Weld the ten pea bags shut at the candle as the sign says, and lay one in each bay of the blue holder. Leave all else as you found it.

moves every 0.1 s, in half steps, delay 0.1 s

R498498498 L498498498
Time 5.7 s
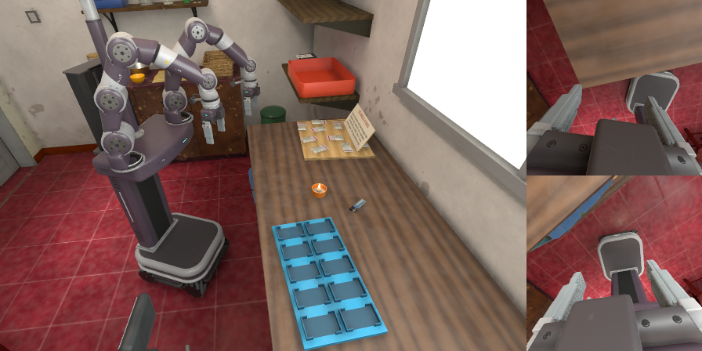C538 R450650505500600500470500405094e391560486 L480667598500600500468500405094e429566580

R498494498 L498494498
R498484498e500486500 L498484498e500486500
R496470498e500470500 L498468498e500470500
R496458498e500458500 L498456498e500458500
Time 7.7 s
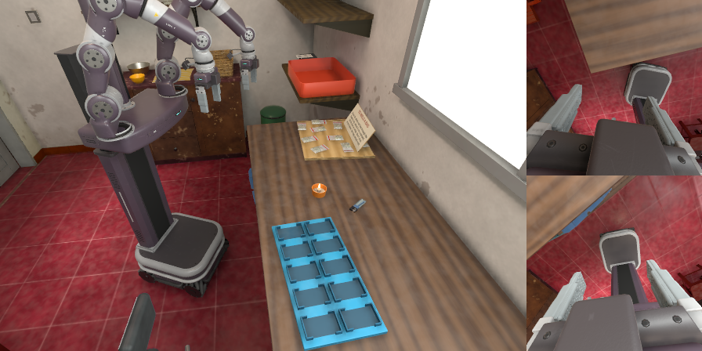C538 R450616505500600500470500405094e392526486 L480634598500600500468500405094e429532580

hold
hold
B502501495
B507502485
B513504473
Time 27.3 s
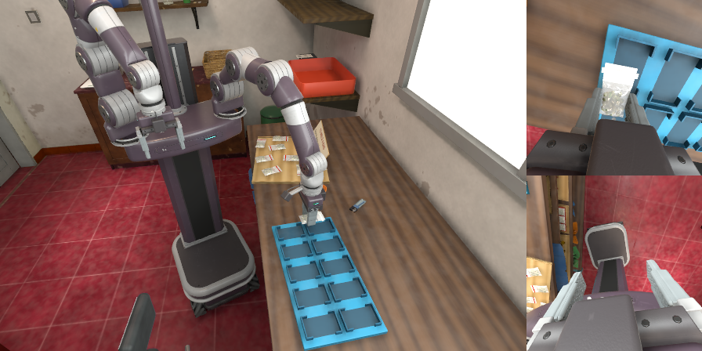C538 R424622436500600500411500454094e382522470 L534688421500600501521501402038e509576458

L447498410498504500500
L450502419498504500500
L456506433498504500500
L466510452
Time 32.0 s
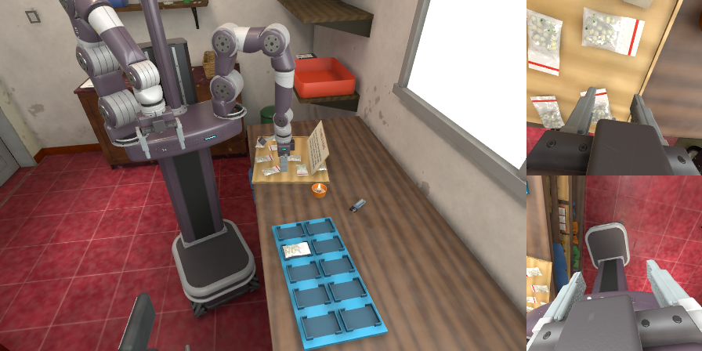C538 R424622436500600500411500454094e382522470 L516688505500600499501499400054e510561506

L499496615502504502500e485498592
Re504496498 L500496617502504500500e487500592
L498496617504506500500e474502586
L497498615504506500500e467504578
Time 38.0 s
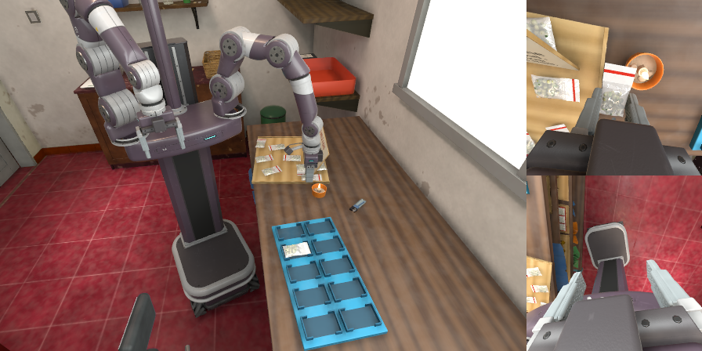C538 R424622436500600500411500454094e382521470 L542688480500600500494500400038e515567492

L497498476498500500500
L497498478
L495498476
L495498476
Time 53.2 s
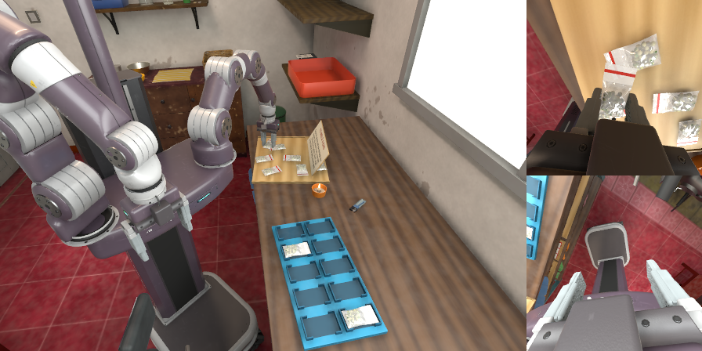C538 R450622348500600500432500427094e399521365 L503688542500600500591500459038e486578499

L555498401500538500500
L555500401498538498500
L555500401498538498500
L555498401498538500500
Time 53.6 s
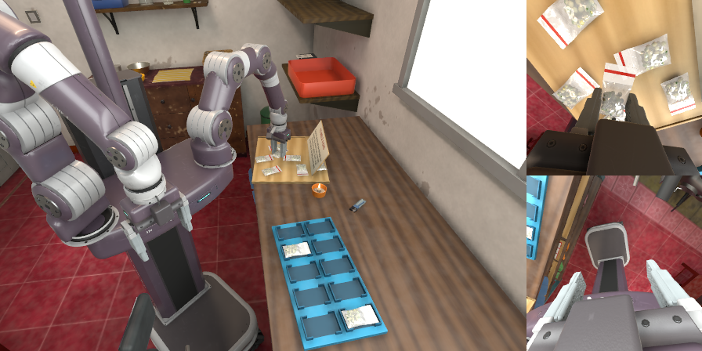C538 R450622348500600500432500427094e399521365 L514688522500600501577501436038e495571489

Re502500500 L555498403498538500500e538490443
L553500401498538500500
L555498401500538498500
L555498401500538498500
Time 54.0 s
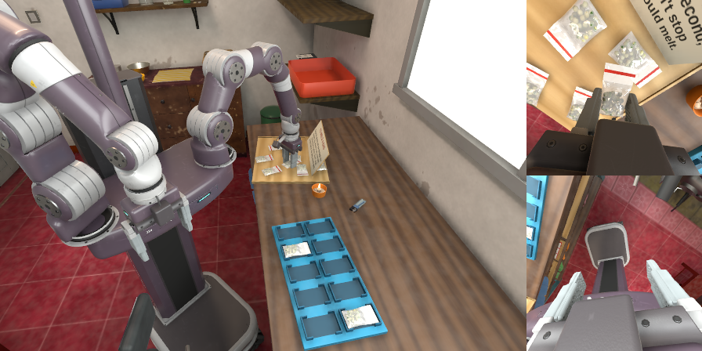C538 R450622348500600500432500427094e399521365 L525688502499600500557501418038e503569478

L550500412498536498500
L542500425498530500500
L531500442498522500500
L521500459498516498500
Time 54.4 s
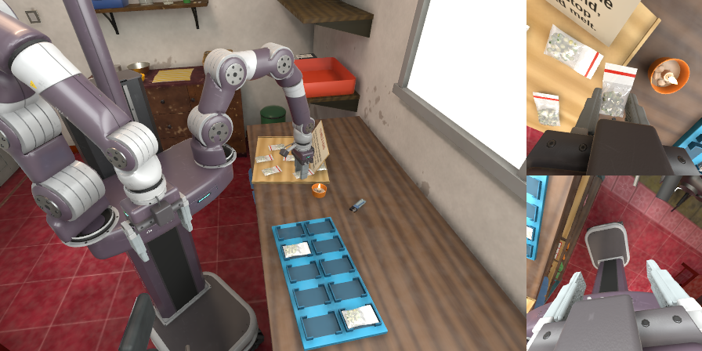C538 R450622348500600500432500427094e399521365 L535688484500600501535501406038e510567467

L511500477
hold
L500500498500500500500
L498500500
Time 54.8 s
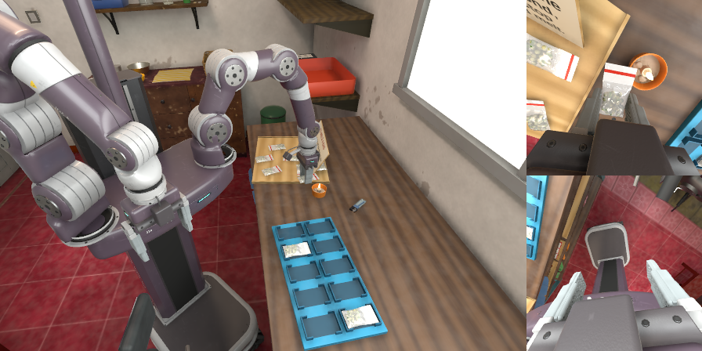C538 R450622348500600500432500427094e399521365 L538688478500600500529500404038e512567464

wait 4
L498498500
hold
hold
L498498498
hold
L501498492
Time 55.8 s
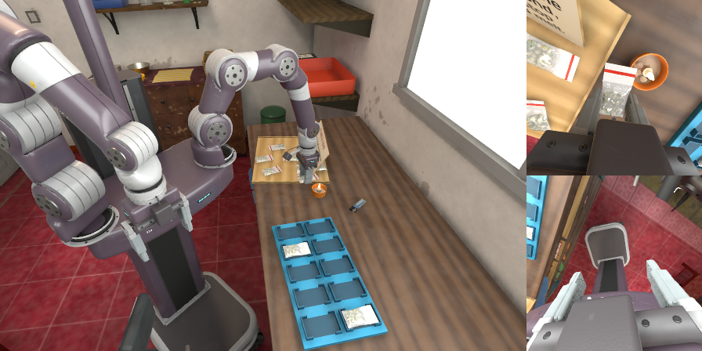C538 R450622348500600500432500427094e399521365 L538688479500600500528500404038e512568464

L506498479500502500500
L506498469
L506498469
L507498475
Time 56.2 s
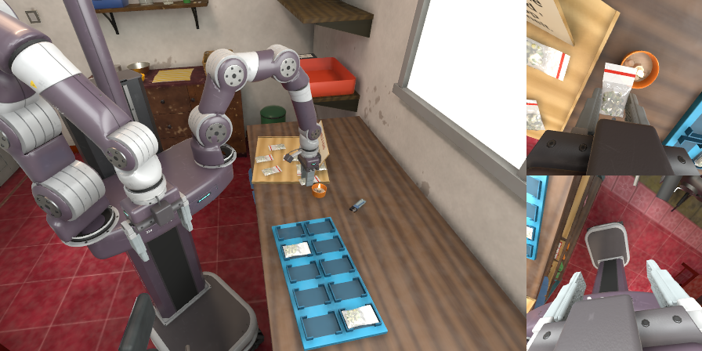C538 R450622348500600500432500427094e399521365 L539688474500600500528500404038e513567461

L505498477
L505498477
L505498475
L505498475
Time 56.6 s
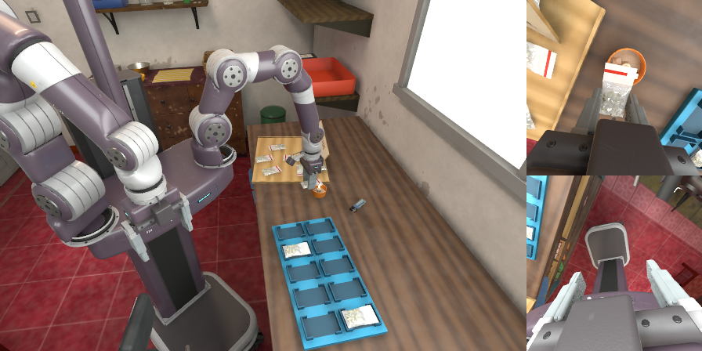C538 R450622348500600500432500427094e399521365 L541688470500600500528500404038e514567458

L505498475
L505498477
L505498477
L505498477
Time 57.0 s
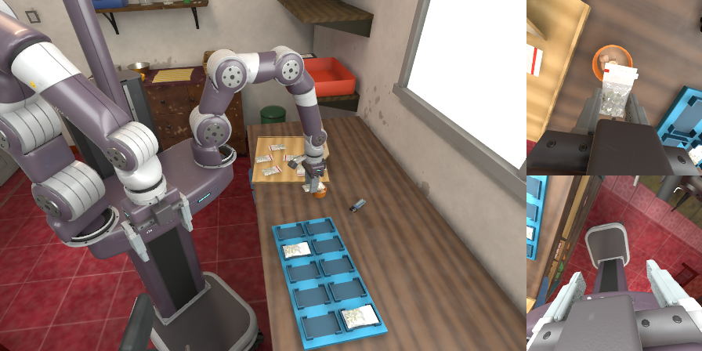C538 R450622348500600500432500427094e399521365 L542688465500600500528500404038e516567455

L505498475
L507496471
L508496463
L508496445500502500500
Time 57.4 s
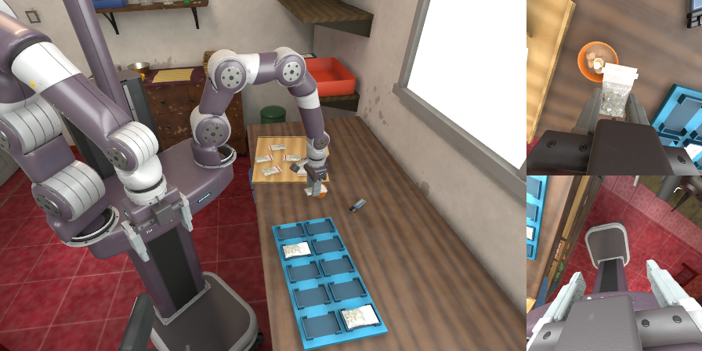C538 R450622348500600500432500427094e399521365 L544688459500600500528500404038e517567452

L505498423
L501498405
L497498392498504500500
L495498384
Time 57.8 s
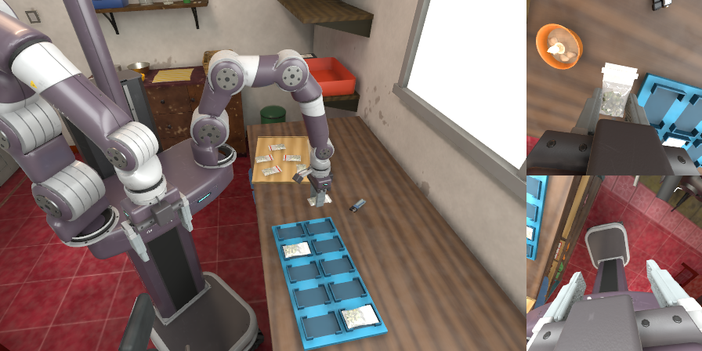C538 R450622348500600500432500427094e399521365 L545688443500600501527501404038e518566442

L490498382
L488498383498502500500
L486498383498504500500
L486498383
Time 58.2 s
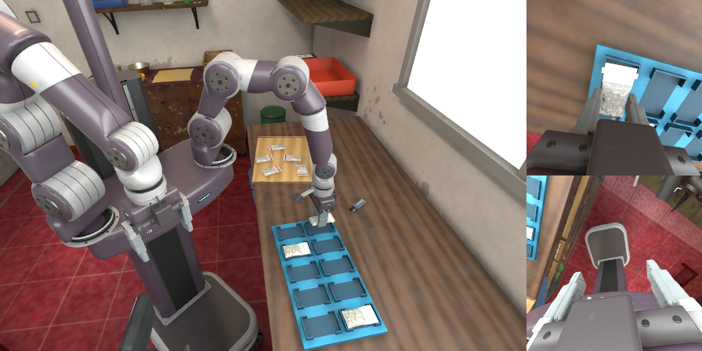C538 R450622348500600500432500427094e399521365 L543688419500600501524501403038e518566425

L484498383498504500500
L484498383
L482498383
L483498385496502500500
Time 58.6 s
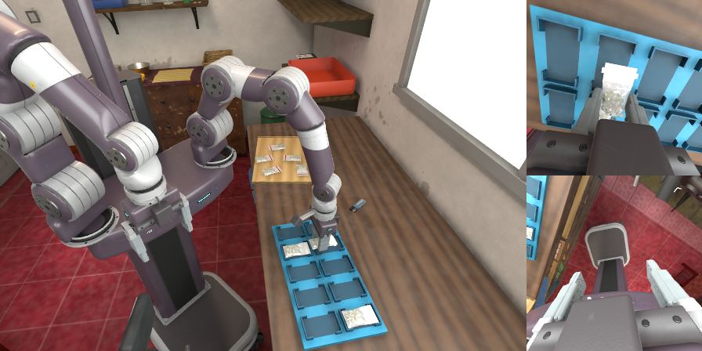C538 R450622348500600500432500427094e399521365 L541688395500600501522501403038e515567410

L483498385496504500500
L483498385498504500500
L480498383
L481498385498502500500
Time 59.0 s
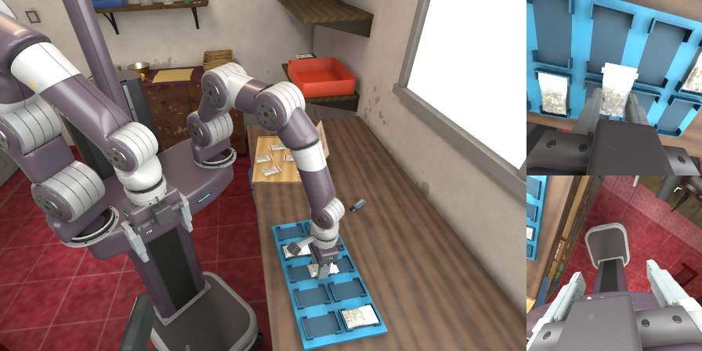C538 R450622348500600500432500427094e399521365 L537688371500600501520501402038e510570396

L481498385498504500500
L482500393
L483504405498502500500
L485508425498502500500
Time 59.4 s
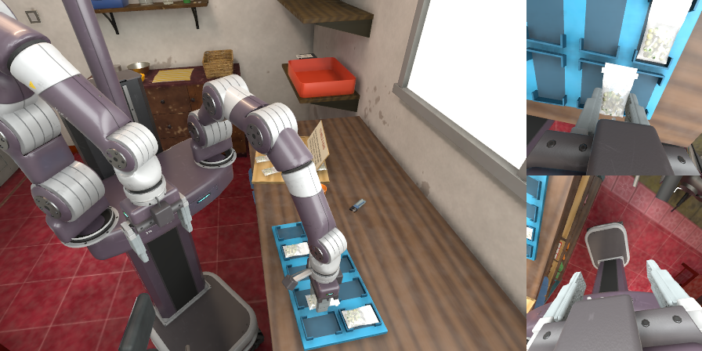C538 R450622347500600500432500427094e399521365 L534688348500600501519501402038e506576383

L490510447
L494508468
hold
L500500498
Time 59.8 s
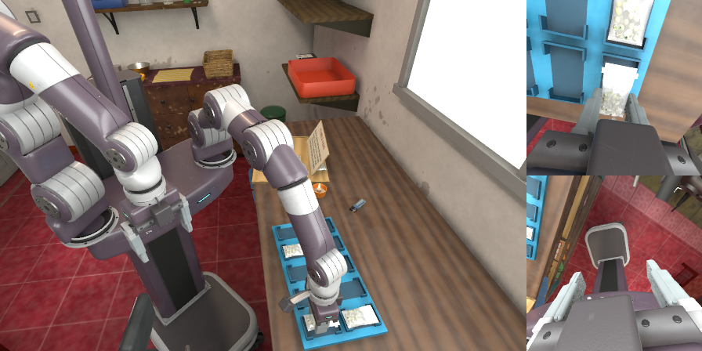C538 R450622347500600500432500427094e399521365 L532690338500600501518501402038e503583377

hold
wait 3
L500498504
hold
hold
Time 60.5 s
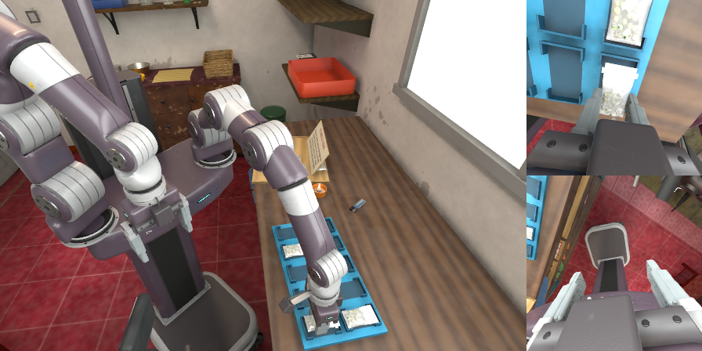C538 R450622347500600500432500427094e399521365 L532690338500600500518500402038e504583377

L498498502
hold
L498502502
L498514502
L498526502
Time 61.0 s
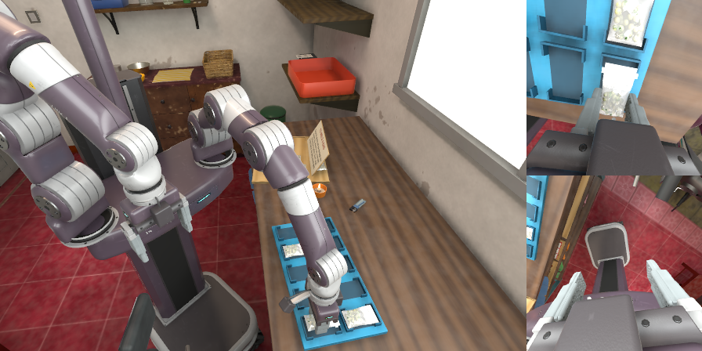C538 R450622348500600500432500427094e399521365 L532691338500600500518500402038e504583377

L498528500
L498524500500502500516
L500512500
hold
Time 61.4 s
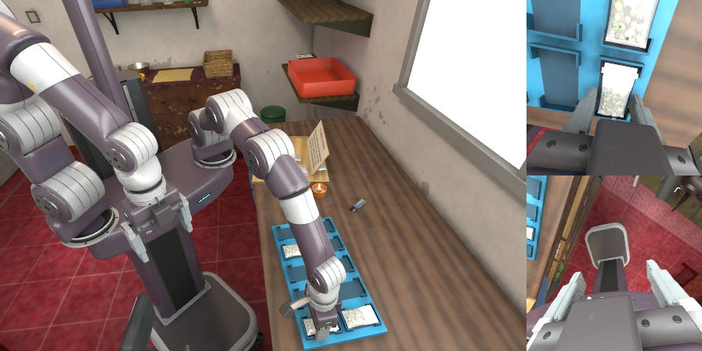C538 R450622347500600500432500427094e399521365 L532697338499600501517501401054e504587376

hold
L498494502
L498480502
L499466506500498500500
